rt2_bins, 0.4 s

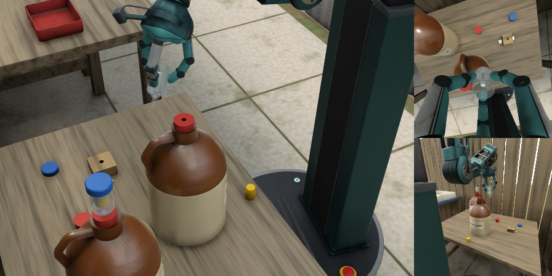R 409 92 373, 23 3 -97, -54 -83 -15, 31, tips 0 -23 152, 20 12 151, -21 12 152. Base. Camera 554 992 1016, -19 -72 -67, -96 27 -1

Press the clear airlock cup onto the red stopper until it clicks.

0 108 164 156 122 160 169 228 128 128 128 128 128 128 128 127 128 128 128 128
